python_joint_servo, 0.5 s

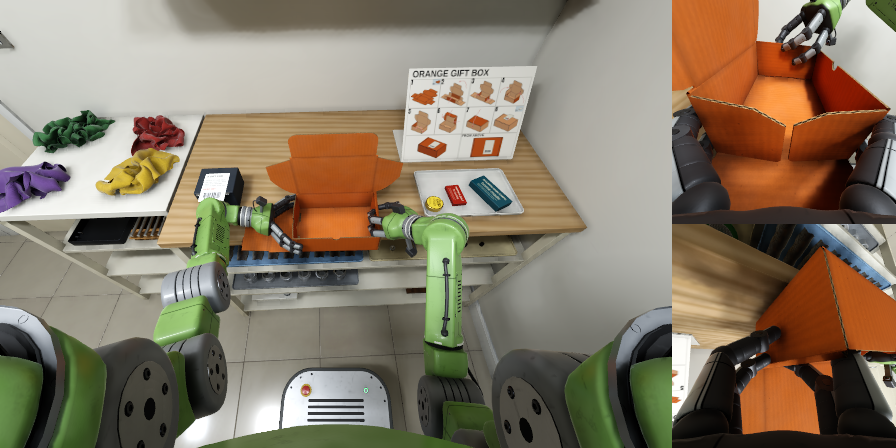R joints 4 -20 33 105 55 -90 -97, 543 -114 955, 64 42 -64, -55 84 0, 10, tips 19 -10 145, 18 16 146, -18 1 144, -18 -24 146. L joints 17 16 38 20 119 -127 25, 549 97 917, 2 -98 -21, -100 -2 0, 126, tips 19 92 134, 18 -88 137, -18 -87 138, -18 90 136. Torso joints 738. Base. Head 0 56. Camera 104 1 1572, 56 0 -83, 0 -100 0
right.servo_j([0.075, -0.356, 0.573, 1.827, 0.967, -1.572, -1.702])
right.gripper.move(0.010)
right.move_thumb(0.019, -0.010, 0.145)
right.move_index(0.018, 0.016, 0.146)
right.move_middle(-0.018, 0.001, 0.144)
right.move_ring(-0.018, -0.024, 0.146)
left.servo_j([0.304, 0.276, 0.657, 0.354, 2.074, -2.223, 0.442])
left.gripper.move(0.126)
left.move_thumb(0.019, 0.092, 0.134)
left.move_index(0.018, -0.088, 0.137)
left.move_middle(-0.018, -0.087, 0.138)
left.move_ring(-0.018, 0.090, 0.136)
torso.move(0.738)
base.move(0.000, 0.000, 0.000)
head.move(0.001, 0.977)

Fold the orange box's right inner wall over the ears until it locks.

right.servo_j([0.083, -0.350, 0.545, 1.805, 0.983, -1.543, -1.762])
right.gripper.move(0.000)
right.move_thumb(0.019, -0.008, 0.144)
right.move_index(0.018, 0.009, 0.143)
right.move_middle(-0.018, -0.008, 0.139)
right.move_ring(-0.018, -0.007, 0.141)
left.servo_j([0.300, 0.281, 0.654, 0.352, 2.071, -2.216, 0.445])
left.move_thumb(0.019, 0.088, 0.137)
left.move_index(0.018, -0.086, 0.138)
left.move_middle(-0.018, -0.085, 0.139)
left.move_ring(-0.018, 0.085, 0.139)
